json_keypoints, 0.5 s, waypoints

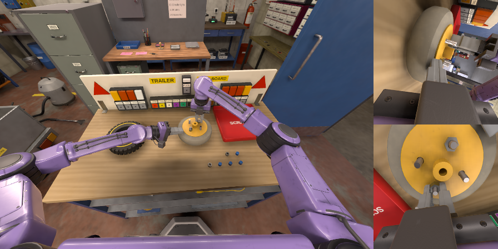R 608 -77 73, 0 0 -100, 21 98 0, 16. L 538 27 67, 37 -85 -36, 14 -33 93, 0. Base. Head -1 48. Camera 127 -1 569, 67 -1 -74, -1 -100 0
{"right": {"points": [608.5, -76.9, 193.1, 604.7, -94.5, 73.1, 612.2, -59.2, 73.1]}, "left": {"points": [492.9, 129.1, 110.2, 539.3, 23.4, 76.0, 536.5, 30.0, 57.3]}, "base": [0.0, 0.0, 0.000], "head": [-0.014, 0.839]}

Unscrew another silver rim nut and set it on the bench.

{"right": {"points": [607.0, -68.7, 192.1, 614.7, -75.4, 72.1, 599.4, -62.4, 72.1]}, "left": {"points": [493.8, 128.8, 105.7, 539.9, 23.4, 69.9, 536.9, 30.3, 51.4]}, "base": [-0.1, 0.0, 0.000]}
